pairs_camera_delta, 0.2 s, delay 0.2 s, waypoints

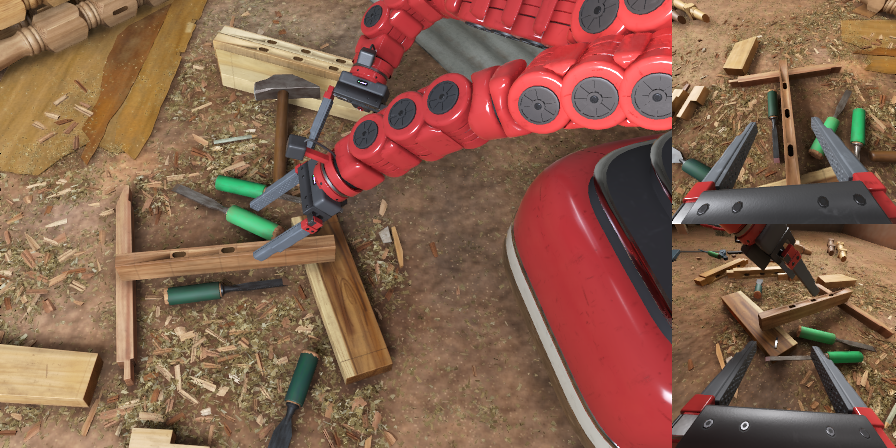R -3 -108 1088, -39 92 -4, -90 -37 23, 80. L -111 5 981, -74 46 49, -13 -81 57, 80. Camera 937, 3 -58 -81

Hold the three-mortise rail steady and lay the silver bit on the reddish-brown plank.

done
